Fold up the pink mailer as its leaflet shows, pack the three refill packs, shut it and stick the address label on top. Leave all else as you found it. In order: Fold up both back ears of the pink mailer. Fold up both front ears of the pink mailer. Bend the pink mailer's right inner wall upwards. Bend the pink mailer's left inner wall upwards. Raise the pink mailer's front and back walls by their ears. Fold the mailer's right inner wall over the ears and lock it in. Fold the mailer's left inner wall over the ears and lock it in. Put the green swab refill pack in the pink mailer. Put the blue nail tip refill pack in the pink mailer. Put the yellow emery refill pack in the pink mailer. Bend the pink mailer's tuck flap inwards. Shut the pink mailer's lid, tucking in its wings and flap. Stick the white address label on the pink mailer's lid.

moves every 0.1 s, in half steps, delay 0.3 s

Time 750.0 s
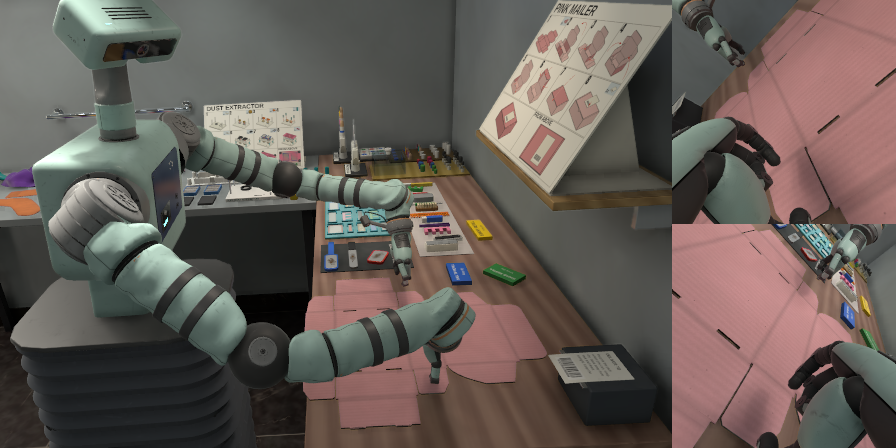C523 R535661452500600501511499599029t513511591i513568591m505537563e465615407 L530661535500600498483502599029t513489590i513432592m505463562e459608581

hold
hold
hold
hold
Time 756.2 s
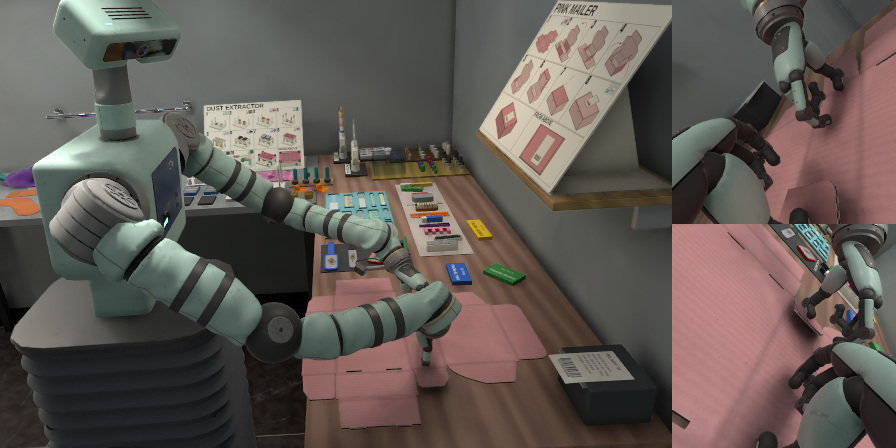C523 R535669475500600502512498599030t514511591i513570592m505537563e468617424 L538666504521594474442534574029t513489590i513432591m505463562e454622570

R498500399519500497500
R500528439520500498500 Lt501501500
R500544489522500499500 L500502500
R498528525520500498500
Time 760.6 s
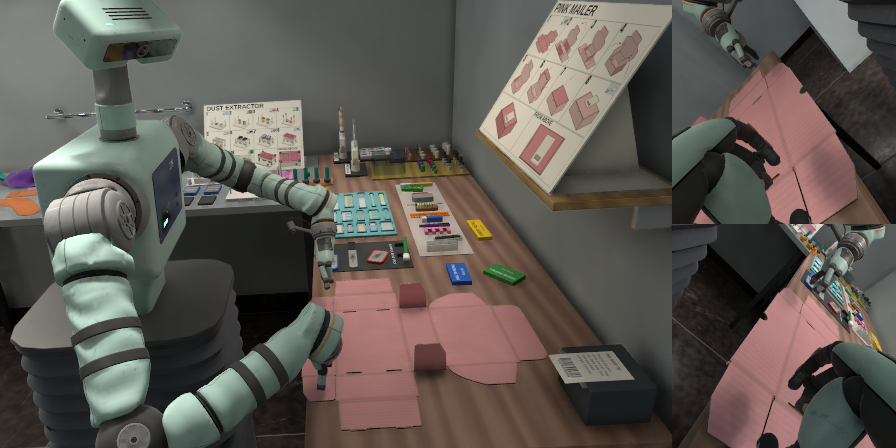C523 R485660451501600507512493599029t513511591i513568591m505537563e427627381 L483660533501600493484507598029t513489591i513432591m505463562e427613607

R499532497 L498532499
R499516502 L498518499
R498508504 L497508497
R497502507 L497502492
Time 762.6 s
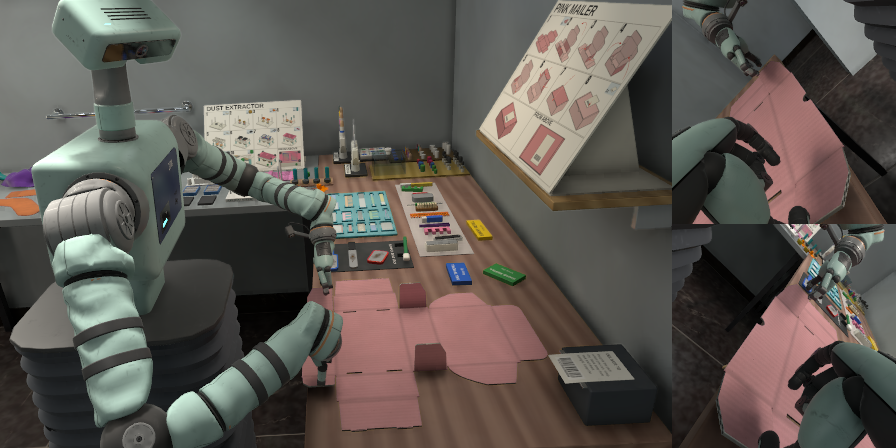C523 R485662454501599510512490599027t513513590i513568591m505537563e428629383 L483662528502599490484511598027t513487590i513432591m505463562e429615605

R496528594484500502500t500498501e546524570 L498524499484500497500
R496532564488500502500e523520553 L498512484484500497500
R498530530 L499500473486500496500
R497520507 L498492475490500498500
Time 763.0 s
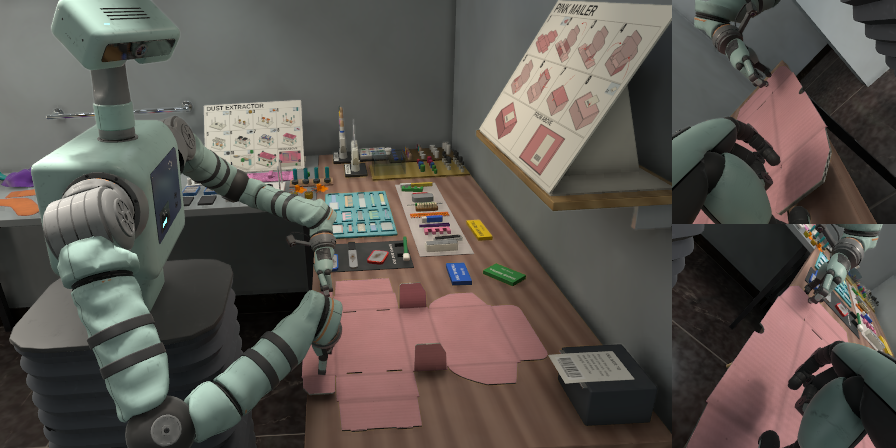C523 R485665468500600503512497599028t513512590i513568591m505537563e432633391 L483668532504597477484523596028t513488591i513432591m505463562e421619605

R496512498 L496488479492500499500
L498476480494500498500
R498506499 L501466478
Rt500499500 L501464472500496500500t499500500
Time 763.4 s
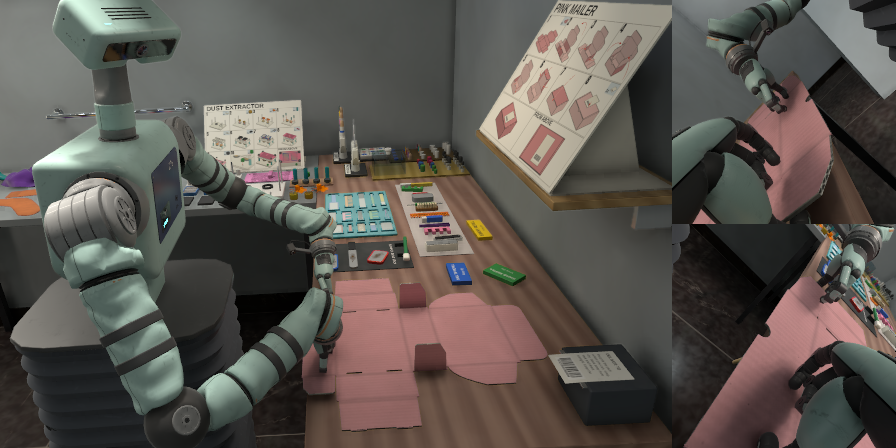C523 R484671475500600500512500599028t513512591i513568591m505537563e435636400 L483668527505595468484532593028t513489591i513432591m505463562e419623602

Ri500500501 L502466464500492500500
L504470456500484500500
L505478452500476500500t499500500
L506488450500470500500
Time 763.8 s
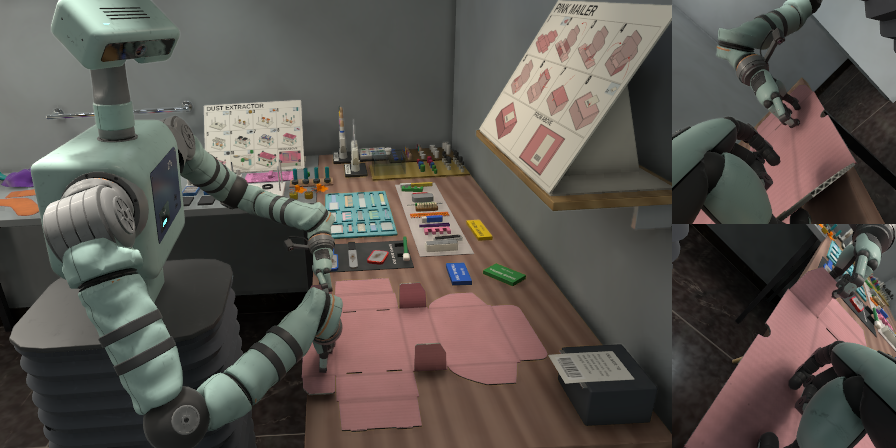C523 R484671475500600499512501599028t513511591i513568591m505537563e435636400 L483662522507594467483534592029t513489591i513432591m505463562e421622602

L506496450500468500500t499500499
Ri500500502 L506506455498468499500
L506512461498470499500t500500499
Ri500501502 L503508477500482500500t501500500
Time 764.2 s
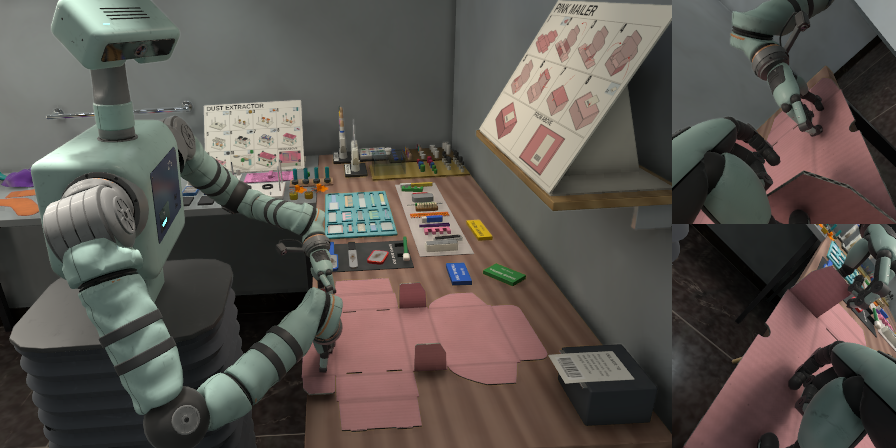C523 R484671475500600499512501599028t513511590i513567591m505537563e435636400 L485659512512594469465533588029t512489591i513432591m505463562e423625599

L501502492
Lt501500500
R497506497500500500500t501500500 L498498499501500498500t501500500
hold
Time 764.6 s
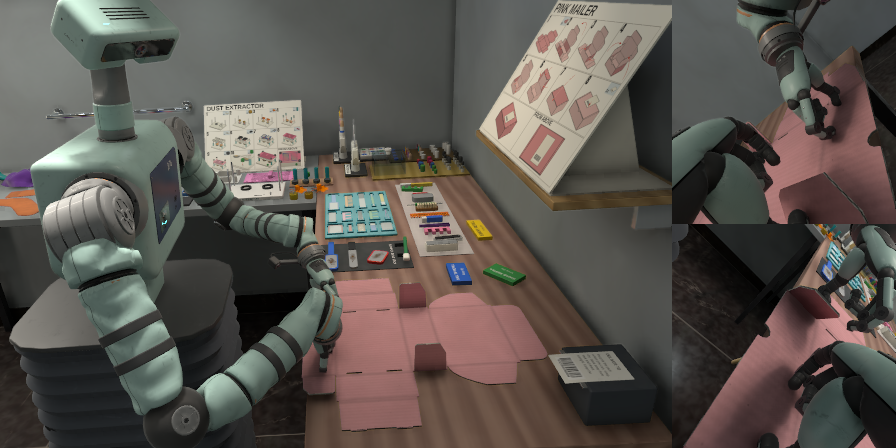C523 R484671475500600500512500599028t513511591i513567591m505537563e435636400 L486661505517594471451534580029t512489590i513432591m505463562e419633590

Lt501500500
L498500499500498500500
L502510490500488500500
R498502495500500500500t501499500i499502501 L503520482500478500500t501500500
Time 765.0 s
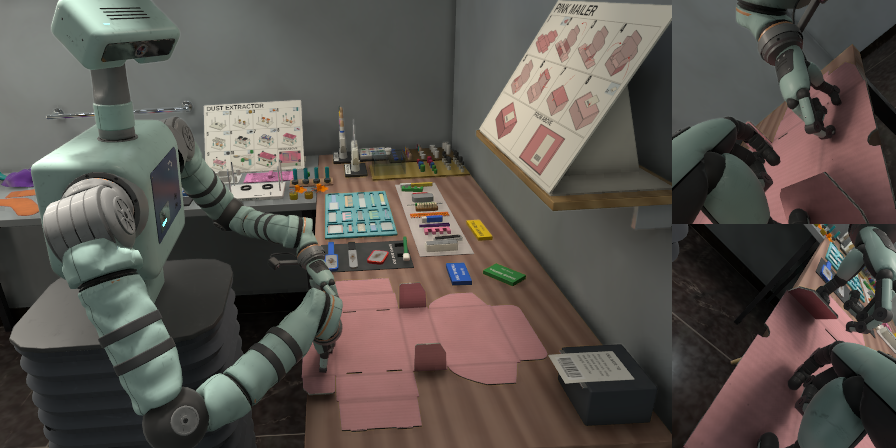C523 R485671475500600500512500599028t513511590i513567591m505537563e434636400 L486661505518594471451534580029t513489590i513432591m505463562e418634589

R498486484503500499500 L501524483500480500500
R499466467507500499500 L499522487500488500500
R499450436513500499500i500499500 L500516491
R499452410516500498500t499500500i500499499e464472432 L500510496
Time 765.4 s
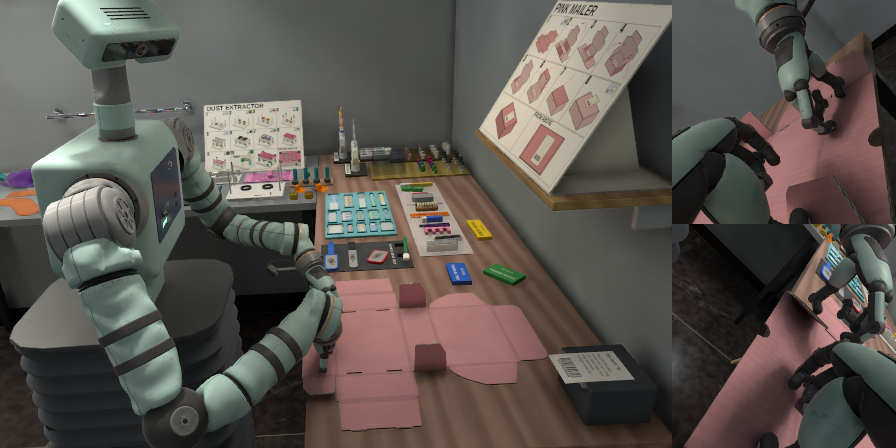C523 R484671474500600501512499599029t513511591i513568592m505537563e434636399 L487664503520594473443534575029t513489590i513432591m505463562e415638584

R501474398518500499500e448476438
R499500402518500499500e444484452 Lt500501500
R500528439520500498500
R499546487521500496500
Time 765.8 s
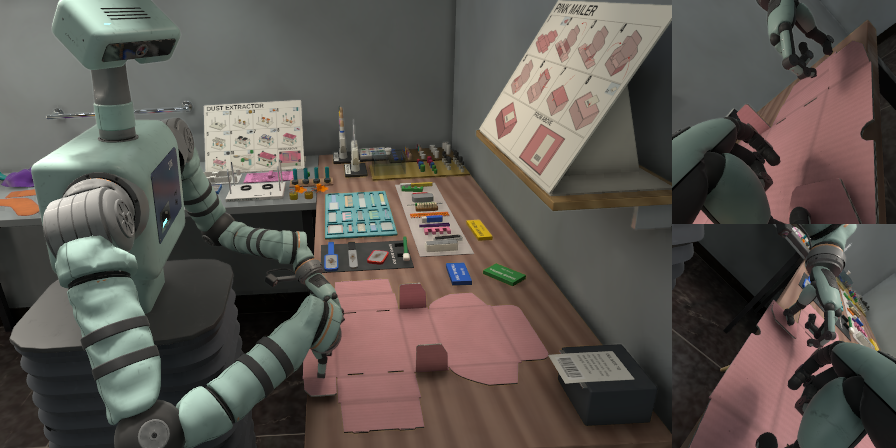C523 R485662460502599511512489599029t513511591i513568592m505537563e429632388 L487667501521594474440534573028t514488590i513432591m505463562e412640580

R499528523521500496500
R498498545520500498500
R498476540512500498500 Lt500502500
R498466530
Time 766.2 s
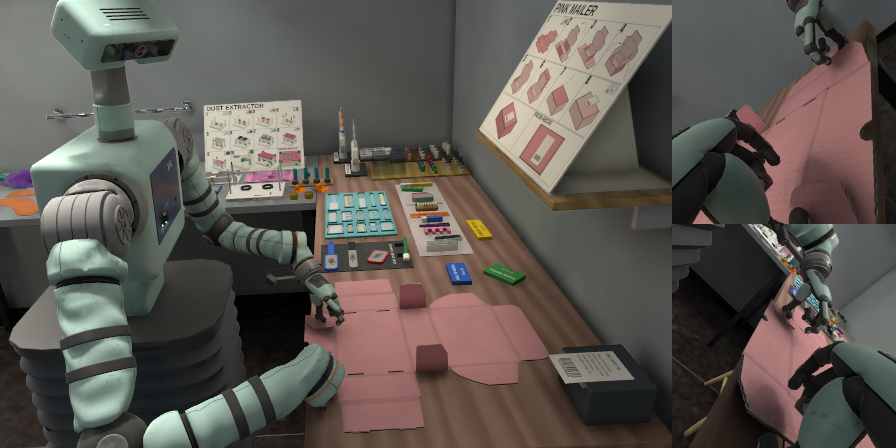C523 R485668449503597525511475596029t513511591i513568591m505537563e419632384 L487667501521594474440534573028t513488590i513432591m505463562e412640580

R498462530500504500500t500501500
R499464537500510500500
R501470544500516500500 Lt500502500
R503478549500524500500e490520533
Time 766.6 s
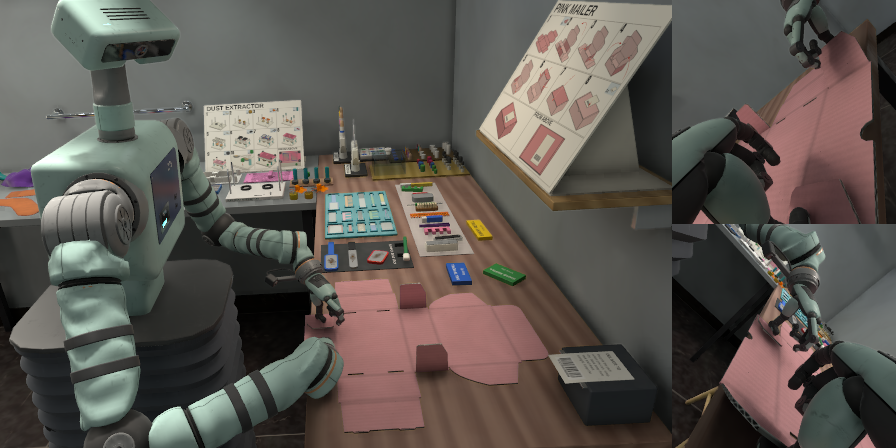C523 R485664458504594534512466593030t513510591i513568591m505537563e419635388 L487667501521594474440534573029t513489590i513432591m505463562e413640580

R505488550500528500500e481528544
R503498549500530500500
R502508545500532500500
R504514541501532498500 Lt500502500
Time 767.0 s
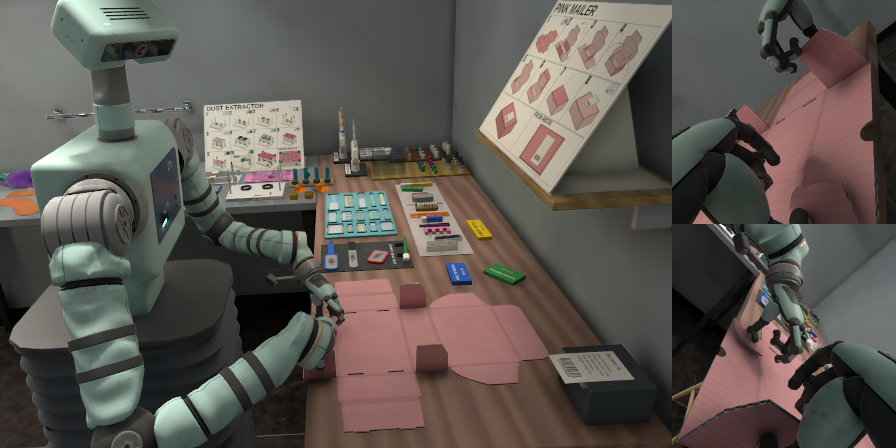C523 R486659468509594533525466591029t513511591i513568591m505537563e419637392 L488667501521594474440533573029t513489591i513432591m505463562e413640580

R504520532501530498500
R502524525500528500500
R501524518500520500500t501500499
R500518511499510497500 L497496501
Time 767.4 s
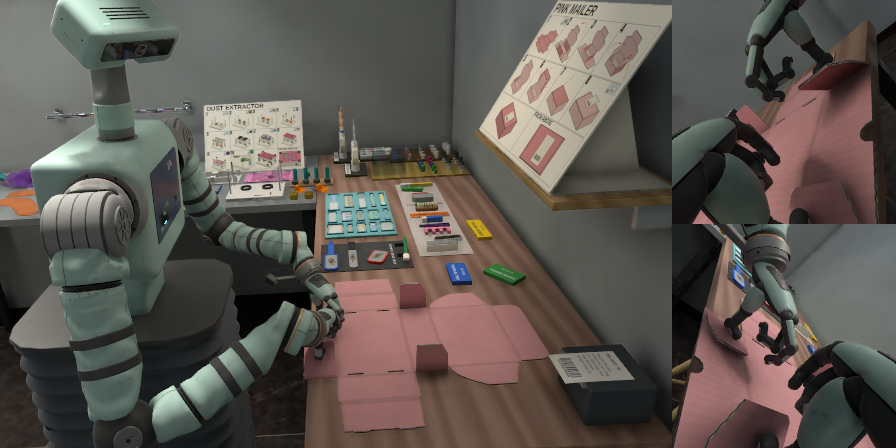C523 R487661477516594530546466582029t513511591i513568591m505537563e414643403 L487667501521594474440534573029t513489591i513432591m505463562e413640580

R497488501499494497500 L495474507500512500500
R496456489500480500500e535490465 L494446513498524499500
R495442472500470500500e550478439 L494436528498530499500
R493442456500464500500t499499500e554464421 L492440544500534500500t500499500e545430578
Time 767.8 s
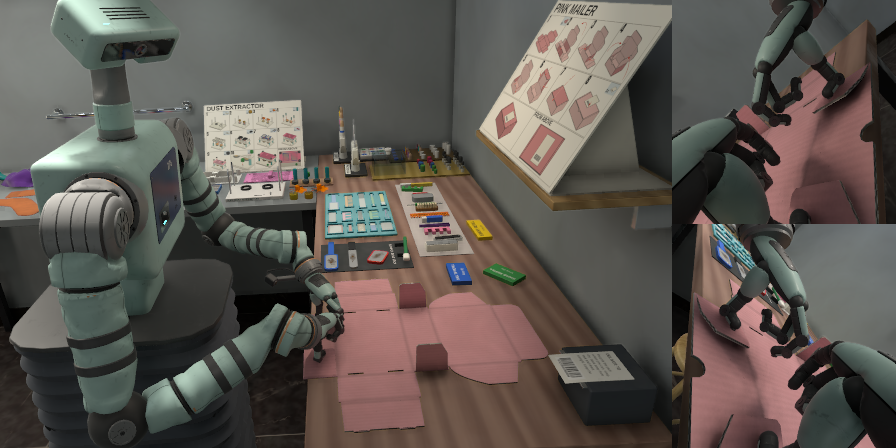C523 R488666480520594528555466577028t514512590i513568591m505537563e407646412 L487667502521594474441533574030t513490591i513432591m505463562e413640580

R492454438500462500500e544454412 L488454562500538500500e531422579
R496468424499464502500e536448416 L492468575502538501500e519422571
R514482423491468505500e548448434 L513480575509532504500t500499500
R535492428482474505500 L534490572517526505500
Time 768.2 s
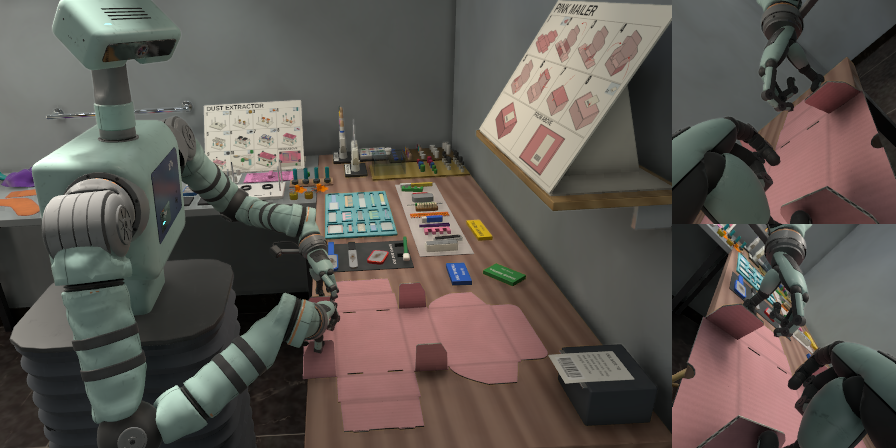C523 R487654473513594531535466587028t513511590i513568591m505537563e416642400 L486654509515594470460534585030t513490591i513432591m505463562e422629594

R552502429479482504500 L547502573520520504500
R555512428479486504500 L551510574520514504500
R556518426481492503500 L553518575518506503500
R556524426484498502500 L554524576516502503500
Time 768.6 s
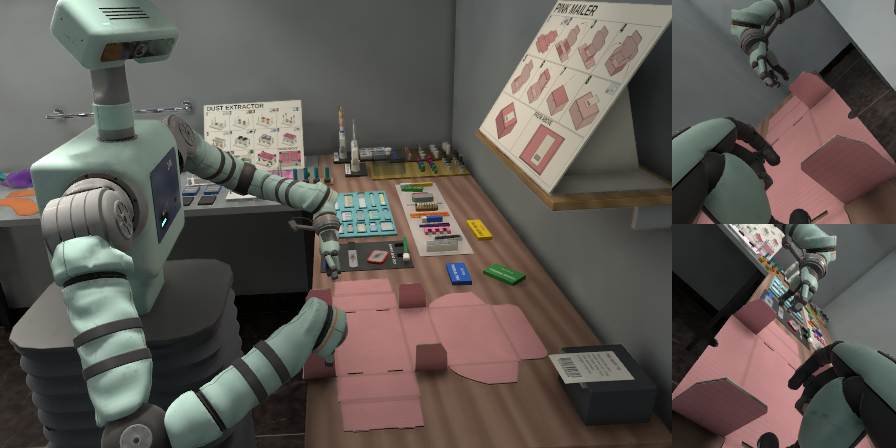C523 R491652457504597525516475595029t513511590i513568591m505537563e427631386 L490652526506597476480525595029t513489591i513432591m505463562e428614605

R557528424485500500500 L554528578516500503500
R552528429487500501500 L552528572514500502500
R532516457491500500500 L531516544
R511504485 L509504515504500500500
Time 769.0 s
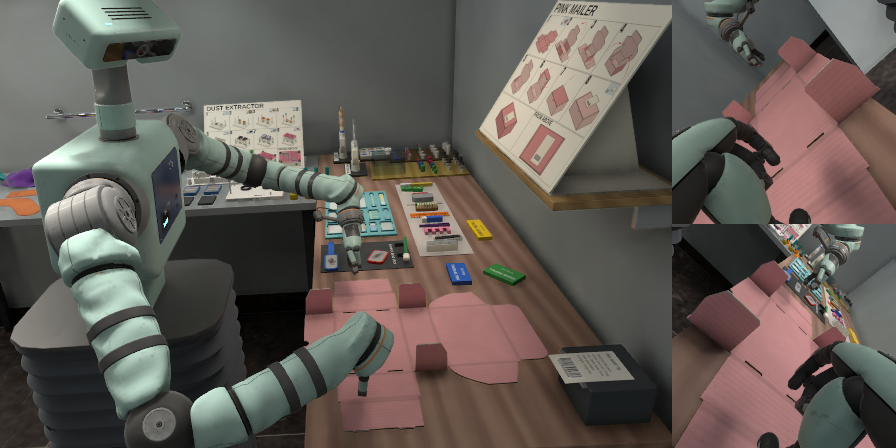C523 R504657440501599512512488599029t513511590i513568591m505537563e437623382 L502657543502599488484512598029t513489591i513432591m505463562e435609605

hold
hold
R500526500 L494528498501498498500
R505554498500498500500e503526529 L493556497500496500500
